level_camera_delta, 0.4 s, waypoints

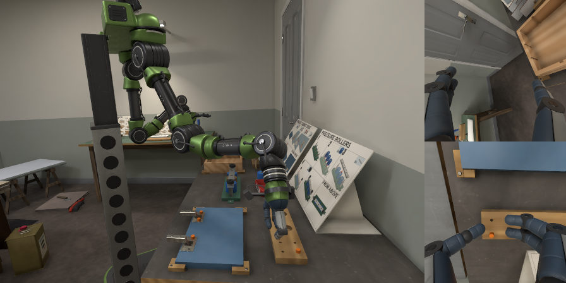R 151 375 563, -1 100 2, 1 -2 100, 30, tips 0 -24 130, 12 23 131, -12 23 130. L -59 198 1573, 76 51 40, -31 83 -47, 126, tips 0 75 145, 12 -74 147, -12 -74 147. Base. Camera 443, -1 20 98, 100 5 0

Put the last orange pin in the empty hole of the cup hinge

R556515484498503499501t500500500i500500500m500500500 L500500500 B500500500
